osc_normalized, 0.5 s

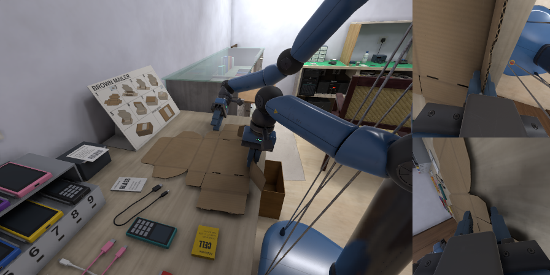R 539 -186 858, 3 82 -58, -2 -58 -82, 36. L 328 42 862, 12 0 -99, -98 -14 -12, 7. Base. Camera 266 567 1266, 34 -79 -51, -93 -37 -3

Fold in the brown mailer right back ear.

[0.000, 0.000, 0.000, 0.000, 0.000, 0.000, 0.23, 0.015, 0.019, 0.151, -0.039, -0.007, 0.001, 1.00, 0.000, 0.000, 0.000]
